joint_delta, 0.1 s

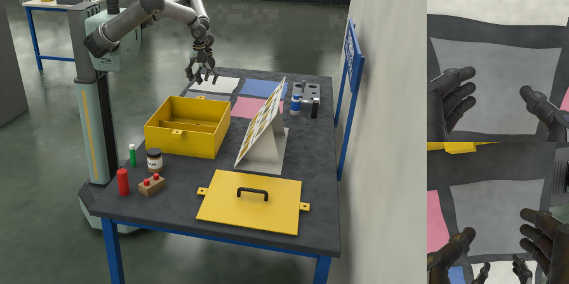R joints 128 9 -121 102 -60 32 3, 497 -25 176, -1 -1 -100, -100 5 1, 59, tips 0 -39 145, 23 37 146, 0 37 146, -23 37 146. L joints 114 27 -118 107 -68 15 -15, 506 131 97, 0 1 -100, 100 -5 0, 59, tips 0 39 145, 23 -37 146, 0 -37 146, -23 -37 146. Torso joints 665. Base. Camera 969 -1943 912, -17 85 -49, 98 21 1

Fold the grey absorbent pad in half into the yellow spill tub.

R463491476509533452517501t500500500i500501500m500501500r500501500 L483498492497512482500501t500500500i500500500m500500500r500500500
